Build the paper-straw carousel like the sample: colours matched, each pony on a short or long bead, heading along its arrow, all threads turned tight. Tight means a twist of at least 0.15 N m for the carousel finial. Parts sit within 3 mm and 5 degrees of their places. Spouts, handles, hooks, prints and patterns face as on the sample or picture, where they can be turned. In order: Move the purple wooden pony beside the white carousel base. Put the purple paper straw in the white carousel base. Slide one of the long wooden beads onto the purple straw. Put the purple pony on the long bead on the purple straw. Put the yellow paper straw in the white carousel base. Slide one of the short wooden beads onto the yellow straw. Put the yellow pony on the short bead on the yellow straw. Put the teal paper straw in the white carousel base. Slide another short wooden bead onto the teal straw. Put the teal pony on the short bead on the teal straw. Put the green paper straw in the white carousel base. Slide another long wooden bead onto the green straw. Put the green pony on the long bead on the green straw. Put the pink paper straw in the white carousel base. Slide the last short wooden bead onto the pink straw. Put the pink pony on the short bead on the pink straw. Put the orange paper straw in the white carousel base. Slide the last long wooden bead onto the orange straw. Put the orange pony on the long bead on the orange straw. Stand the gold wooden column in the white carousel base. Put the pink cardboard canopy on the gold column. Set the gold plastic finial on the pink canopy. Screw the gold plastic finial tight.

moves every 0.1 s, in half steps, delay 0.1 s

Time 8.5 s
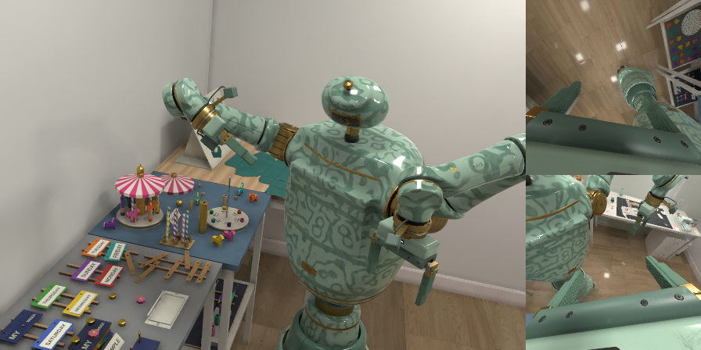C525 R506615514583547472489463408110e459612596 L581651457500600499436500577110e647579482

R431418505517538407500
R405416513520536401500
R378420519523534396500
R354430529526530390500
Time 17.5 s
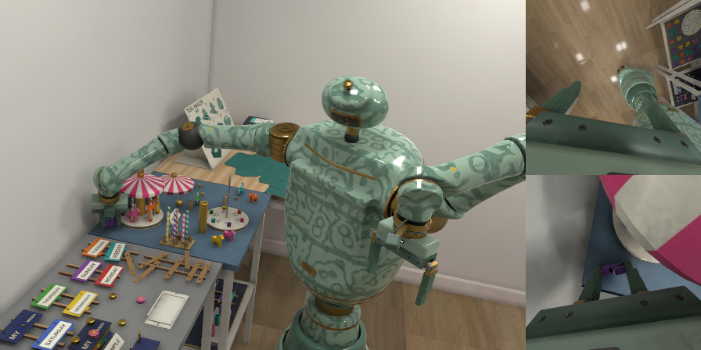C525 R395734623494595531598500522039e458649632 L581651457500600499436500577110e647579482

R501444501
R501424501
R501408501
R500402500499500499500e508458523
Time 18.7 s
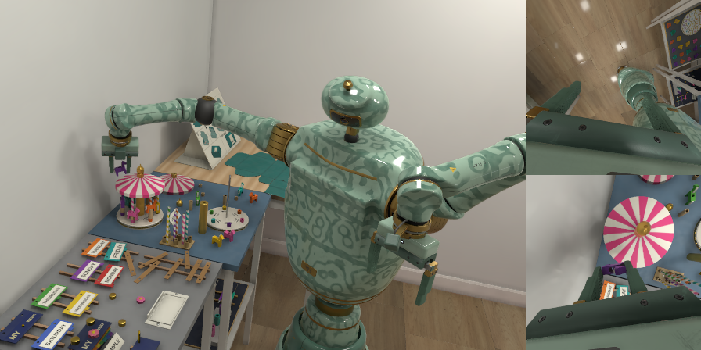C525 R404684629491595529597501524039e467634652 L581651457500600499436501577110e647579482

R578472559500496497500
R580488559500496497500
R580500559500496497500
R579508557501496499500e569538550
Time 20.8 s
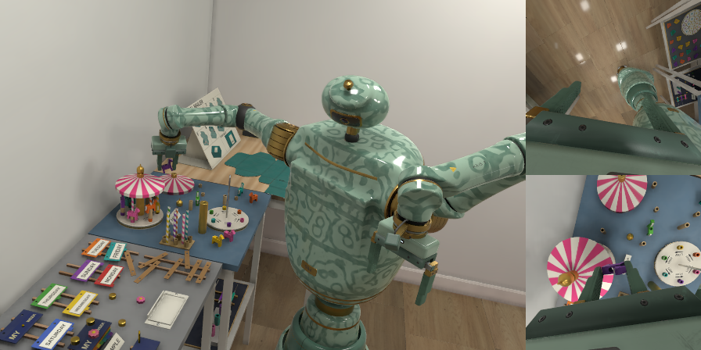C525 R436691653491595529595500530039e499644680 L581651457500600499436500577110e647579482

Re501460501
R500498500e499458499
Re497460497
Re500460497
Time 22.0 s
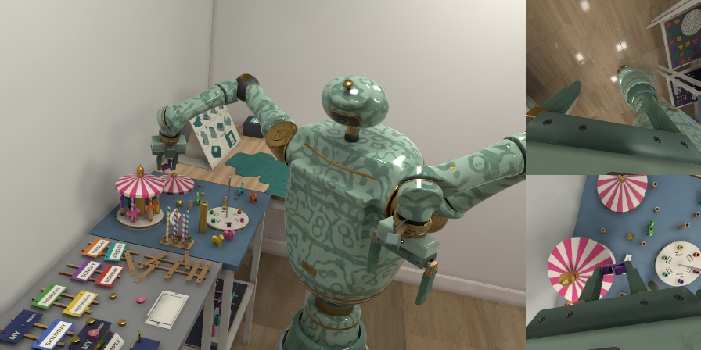C525 R436691653491595529595500530039e498617676 L581651457500600499436501577110e647578482

Re492446474
Re491448470
R499498499e493462479
hold
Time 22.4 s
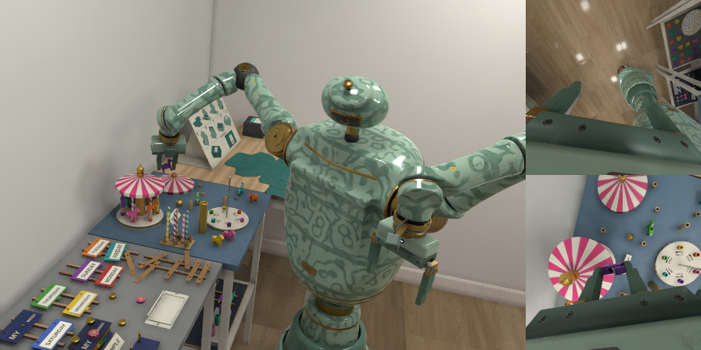C525 R436690653491595529595499530039e496605670 L581651457500600499436501577110e647578482

hold
R501500501501498501500
hold
R503500503
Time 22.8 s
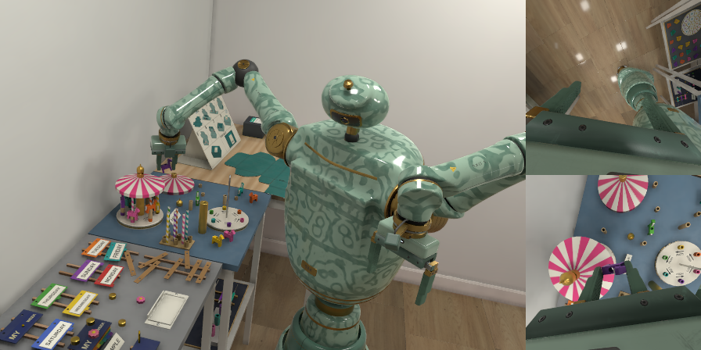C525 R436690653491595529595500530039e496604669 L581651457500600499436501577110e647578482

R512502510
R525506520
R544518532500498500500
R562530546500496500500
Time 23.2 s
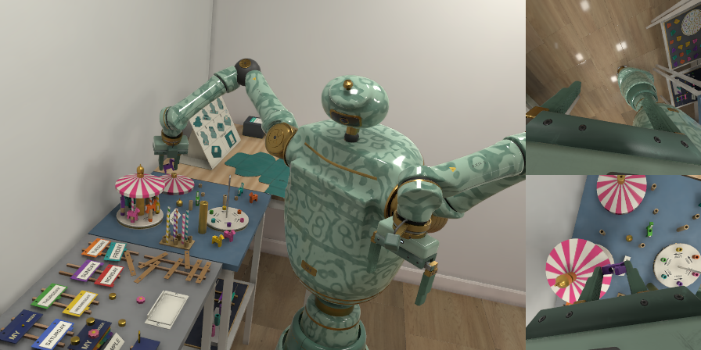C525 R438691655490595529595500531039e498602670 L581651457500600499436501577110e647578482

R572542553500494500500
R574552554
R572560553501496499500e536506515
R572562553501496499500e535512516
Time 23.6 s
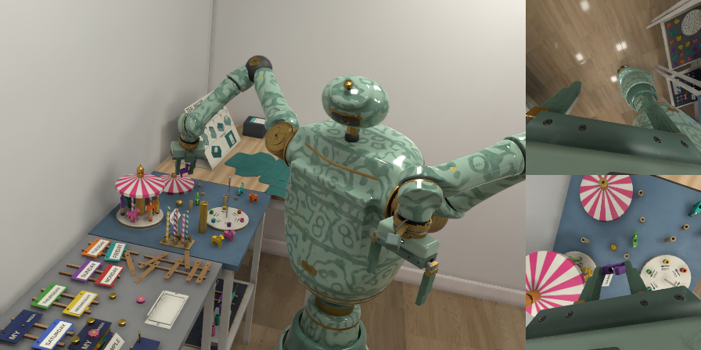C525 R452700665489595529594500534039e507600673 L581651457500600499436500577110e647578482

R571562551500496500500e529514516
R571562551500496500500e526516516
R568564549500496500500e522524518
R560562543501496499500e517530517
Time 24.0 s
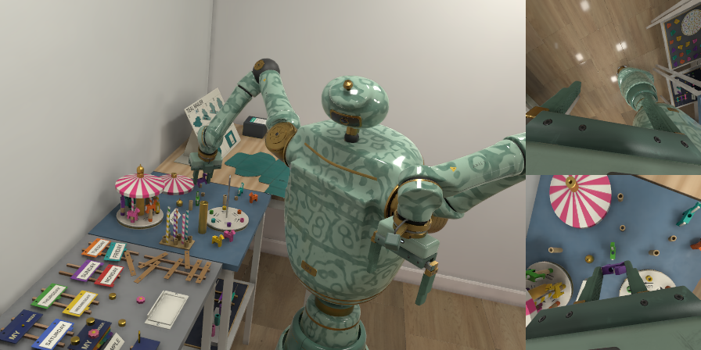C525 R467713676488595529593500537039e514603676 L581651457500600499436500577110e647579482

R542556529
R525546518
R511530509
R503516503
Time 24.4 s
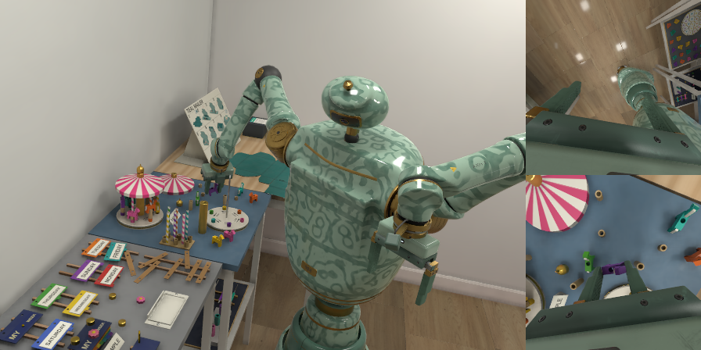C525 R476725683488595529592500538039e515610680 L581651457500600499436500577110e647579482

R500506500
hold
hold
R500514500
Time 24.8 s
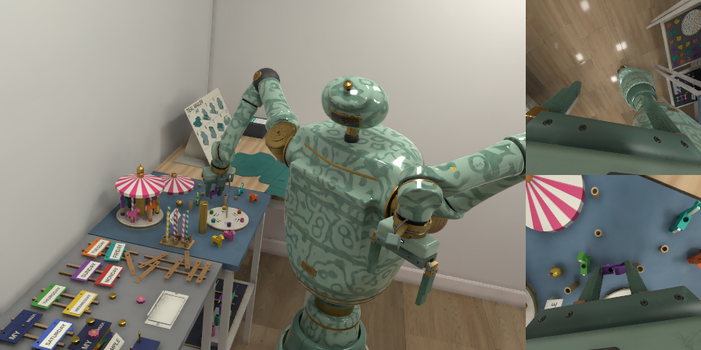C525 R477727683488595529592500538039e514611680 L581651457500600499436500577110e647579482

R500528500
R499530499
R499522499
R500514500
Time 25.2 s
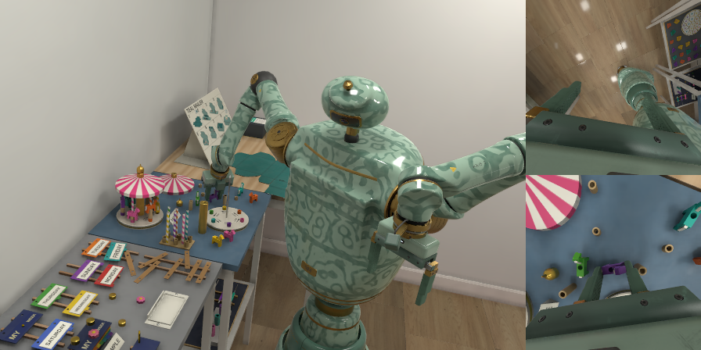C525 R476732683488595529592500538039e512615681 L581651457500600499436501577110e647579482

R500508500
R500504500497500500500
hold
hold
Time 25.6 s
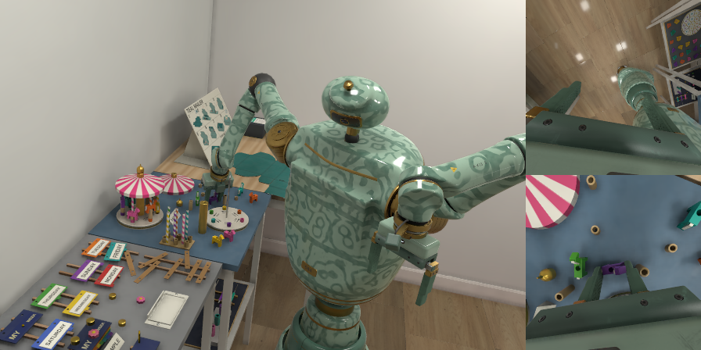C525 R476734683488595529592500538039e511616681 L581651457500600499436500577110e647579482

R500504500500500500514
Re503506503
hold
hold
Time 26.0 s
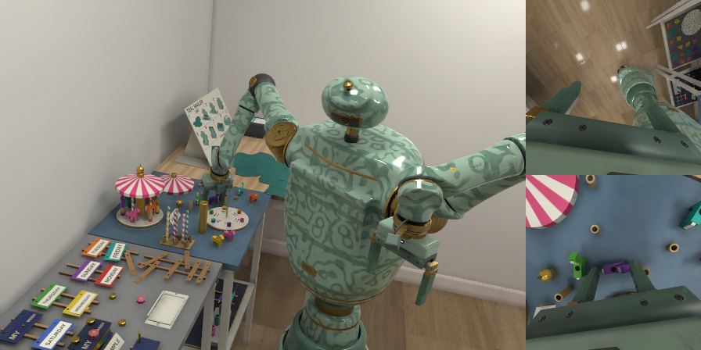C525 R476734683488595528592500538053e512617681 L581651457500600499436500577110e647579482

R500496500
R500486500
R500472500
R500456500
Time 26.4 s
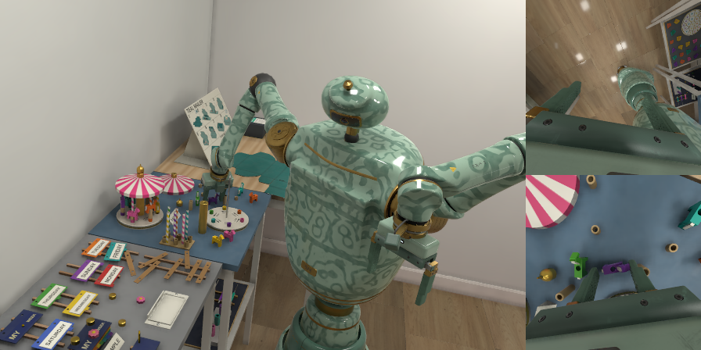C525 R476733683488595528592500538053e512616681 L581651457500600499436501577110e647579482

R501448499500500500462e524460491
R500452494e519464491
R495460486499504499500e509470489
R488464467496514498500e497476489
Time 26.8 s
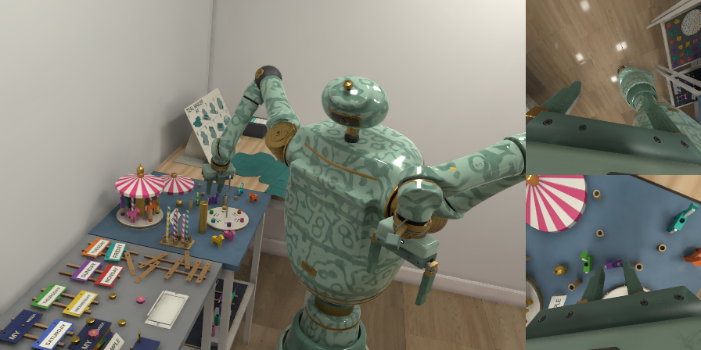C525 R476723682488595528592500538018e516608679 L581651457500600499436501577110e647578482

R482464446493522498500e488480487
R475464427492528497500e476484487
R471462417489532497500e471490486
R470462413489534497500e469494488
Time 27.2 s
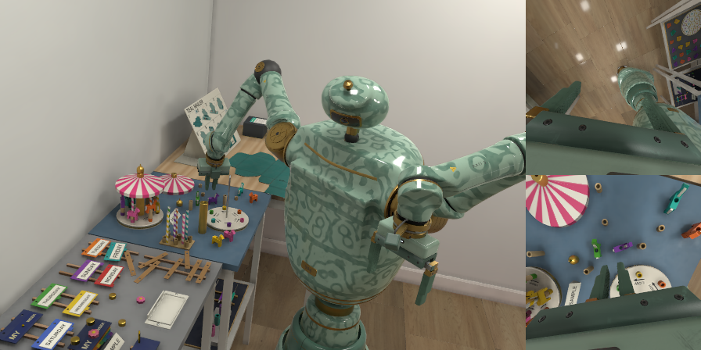C525 R473716672493596526597500525015e514603677 L581651457500600499436501577110e647579482

R470462413490536498500e468498489
R470466410489536500500
R467468410487534501500
R468476411487534501500
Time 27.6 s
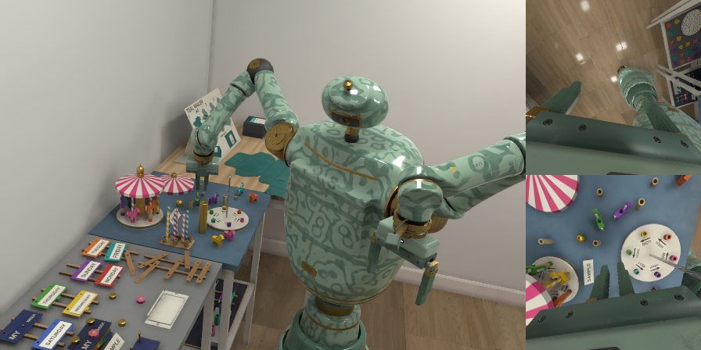C525 R467708654500598520600500499015e507602674 L581651457500600499436501577110e647579482

R468486411489534500500
R468492411489534503500
R468496411489534503500e451538492
R467498413489536503500e451546492
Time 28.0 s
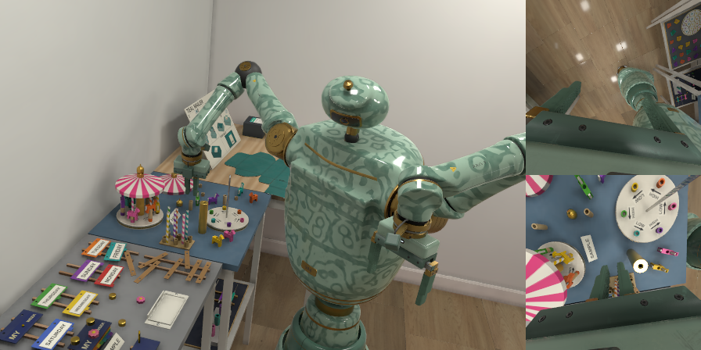C525 R460704635503599511597500474015e497606671 L581651457500600499436501577110e647579482

R467500413490536504500e449552490
R468500417491532505500
R471500426491528505500
R479502443493522504500
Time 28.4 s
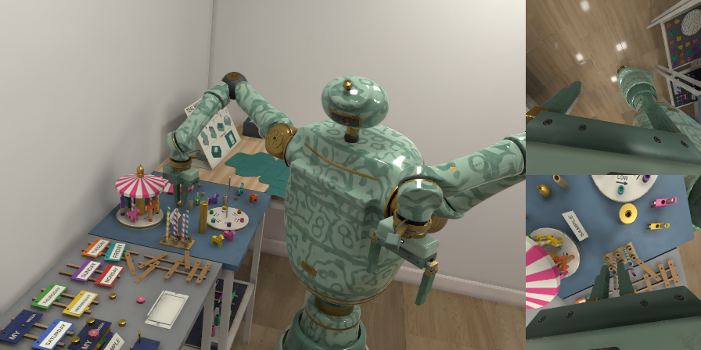C525 R453704616503600504587500451015e486616669 L581651457500600499436501577110e647579482

R487504463494516503500
R493504481
R497504494
hold
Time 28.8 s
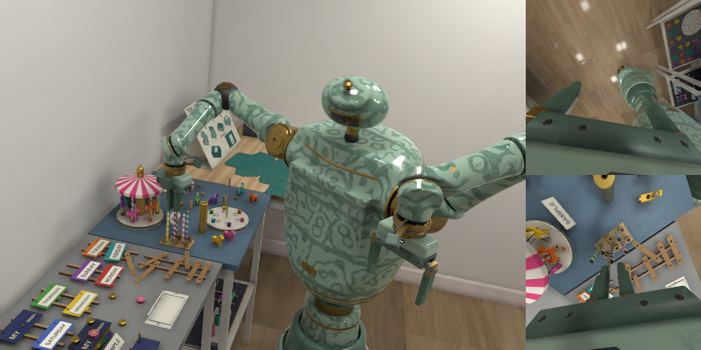C525 R450705608501600500581499441015e481624667 L581651457500600499436501577110e647579482

hold
hold
R504514507
R508528514
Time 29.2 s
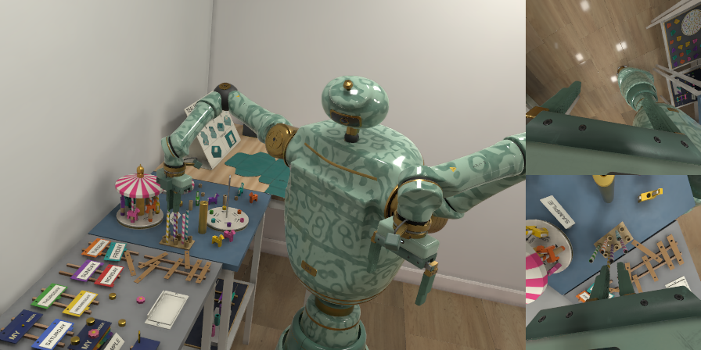C525 R450705608501600500581499441015e481625667 L581651457500600499436500577110e647579482

R508534512
R504532507
R501524501500500503500
R501514501
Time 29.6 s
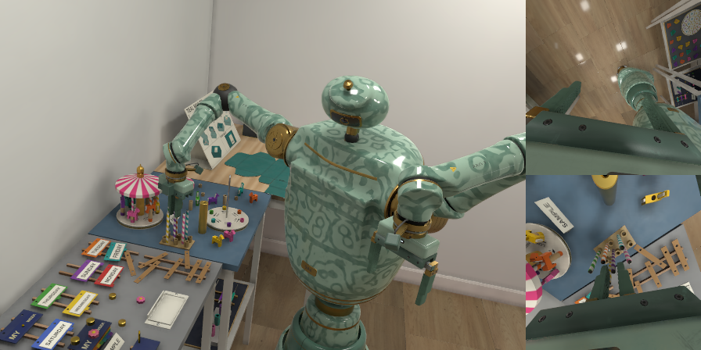C525 R451711610501600500581499441015e481625667 L581651457500600499436500577110e647579482

hold
R500502500
R500500500
R500500500500500500493
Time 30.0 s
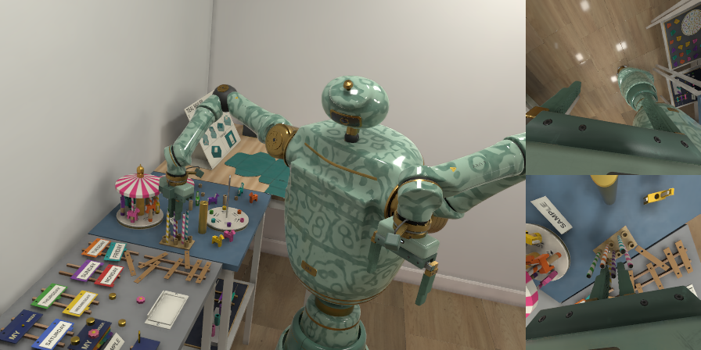C525 R451713610500600500581500441015e481626667 L581651457500600499436500577110e647579482

hold
hold
R500498500500500500497
hold
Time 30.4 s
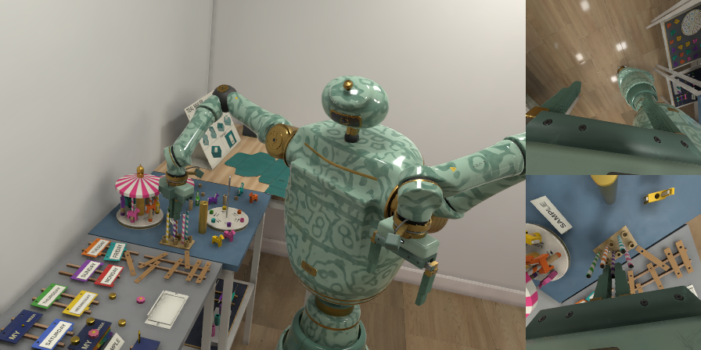C525 R451714610500600500581500441007e481626667 L581651457500600499436500577110e647579482

hold
R501500501500500500503
hold
hold
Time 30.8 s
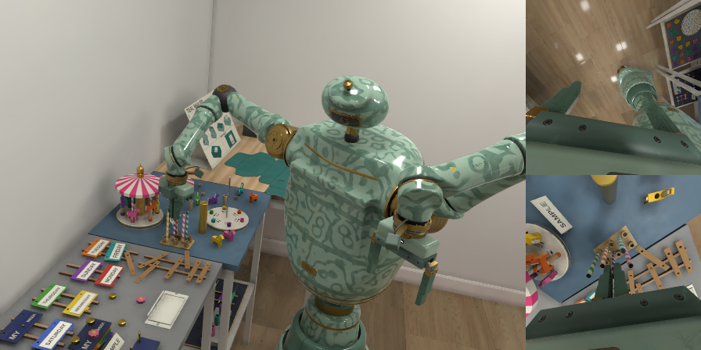C525 R451713610500600500581500441006e481626667 L581651457500600499436500577110e647579482

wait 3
R500488500
R500476500
R500454500
R501432501
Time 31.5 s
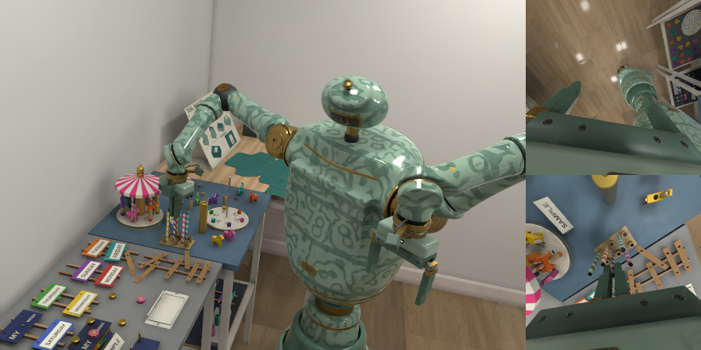C525 R451711610500600500581500441006e481625667 L581651457500600499436501577110e647579482

R501414501
R501406501e527456505
R501410501e525462504
R501418504e525464504
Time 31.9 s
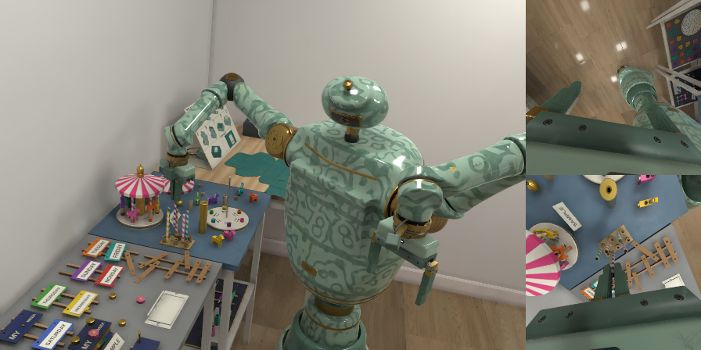C525 R451695610500600500581501441006e486615668 L581651457500600499436501577110e647579482

R505440517500494497500
R510462531500486497500
R523482550500478500500
R537496559500472500500
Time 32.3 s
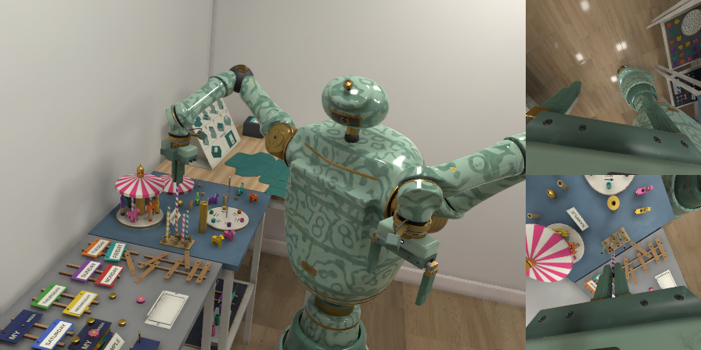C525 R452681613501600500584499445006e493608670 L581651457500600499436500577110e647578482

R547502555500474500500
R546502539500480500500
R533502524501486499500
R517504512
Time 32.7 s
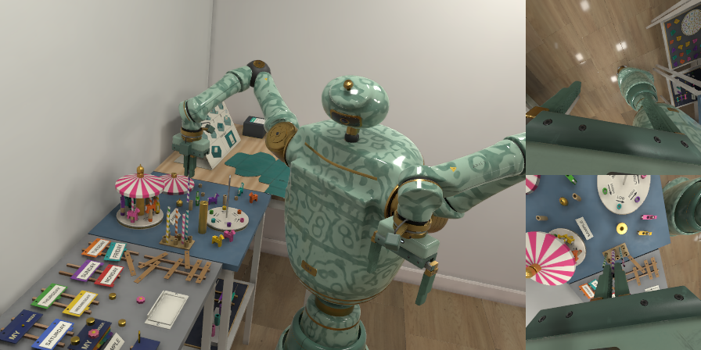C525 R460681624500600499592500461006e507604675 L581651457500600499436500577110e647578482

hold
R501500501500500500500
hold
hold
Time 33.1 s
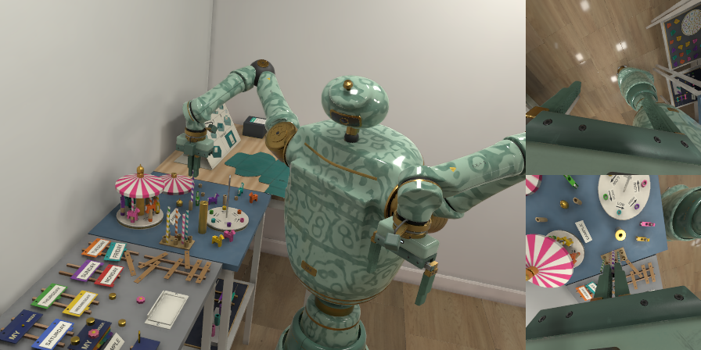C525 R462682625501600500593499464006e509604675 L581651457500600499436500577110e647579482

hold
hold
R500502500 L500494500
Re493502504 L501488501e500488503
Re490496507 L501482501e501480501
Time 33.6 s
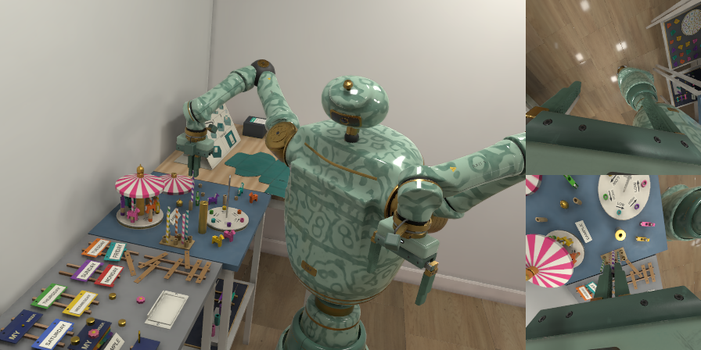C525 R462682625501600500593499464006e509604675 L581651457500600499436500577110e647578482

Re489490505 L501478501e500476500
Re486488505 L501476501e500472500
Re486488505 L500470500e500468500
Re483486505 L500466500e500464500
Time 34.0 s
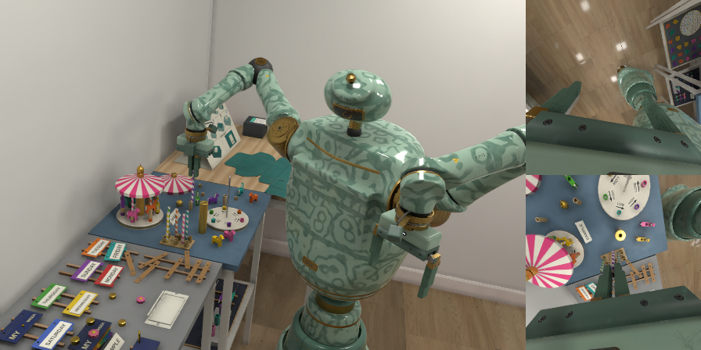C525 R463682626501600500593499464006e507602677 L581646457500600499436500577110e647573482

Re483484505 L501462501e500460500
Re480482505 L500458500e501456501
R500502500e482482504 L500458500e500456500
Re483482502 L500458500e500456503
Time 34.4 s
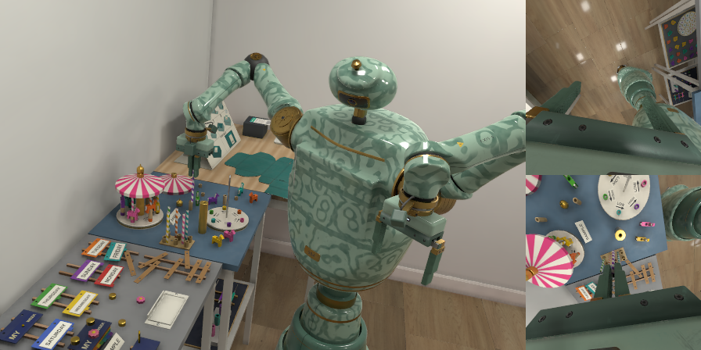C525 R463682625501600500593499464006e504599678 L581638457500600499436500577110e647565483

Re483482502 L501456499e500456503
Re483482502 L501454499e501456501
R500498500e484482501 L500456500e500456500
Re484482501 L500458500e500458500
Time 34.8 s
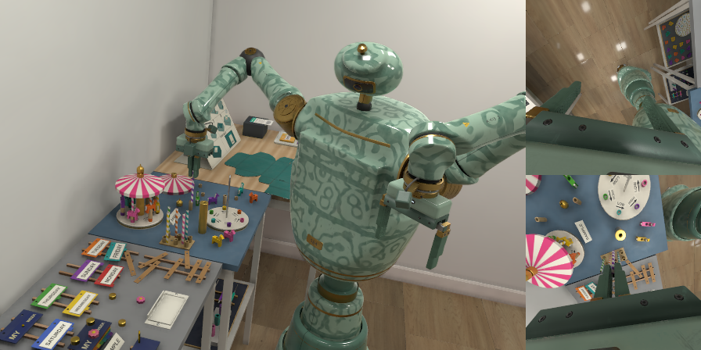C525 R462682625501600500593499464006e500595678 L581629457500600499436500577110e647556483

Re486482500 L500460500e500458500
Re484482498 L500464500e500460497
Re487482498 L500468500e500462497
Re490486498 L500472500e500468497
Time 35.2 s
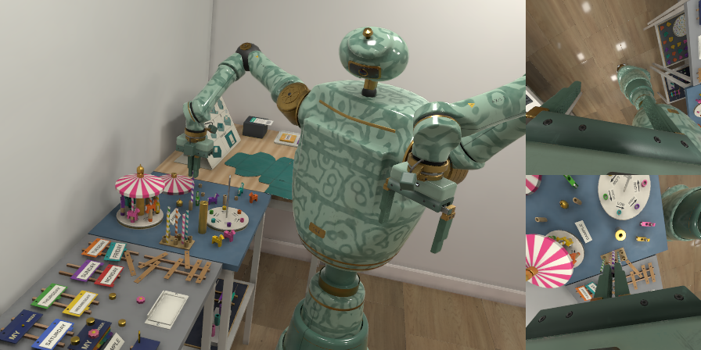C525 R462682625501600500593499464006e497591678 L581620457500600499436501577110e647547483

R500498500e493488498 L500476500e501474499
R500496500e494490500 L500480500e500482500
Re496492498 L500484500e500486500
hold
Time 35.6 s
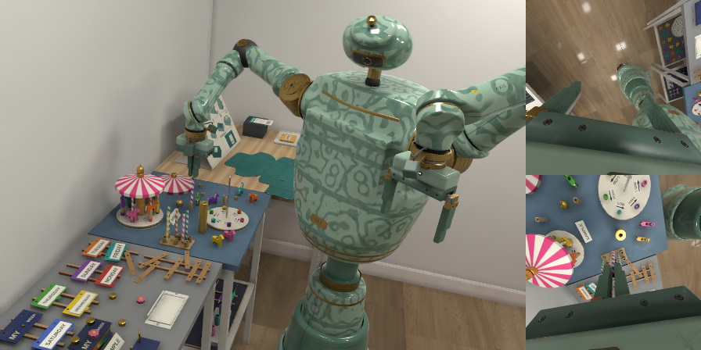C525 R462682625501600500593499464006e495589678 L581615457500600499436500577110e647541482

hold
hold
hold
hold
R503498503
